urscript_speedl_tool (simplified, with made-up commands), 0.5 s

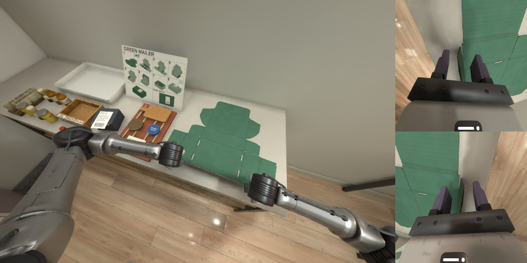R 240 588 87, 27 95 14, -9 17 -98, 46. L -108 587 221, -11 95 30, 59 -18 79, 46. Base. Head 18 58. Camera 1471, 0 85 53, 100 0 0

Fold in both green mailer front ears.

right: speedl(in_tool([-0.001, -0.001, 0.009, 0.01, 0.00, 0.01]), a=5)
right: rq_move(239)
left: speedl(in_tool([0.000, 0.000, 0.010, 0.00, 0.00, 0.00]), a=5)
left: rq_move(240)
set_base([0.000, 0.000, 0.000])
set_head([0.00, 0.00])
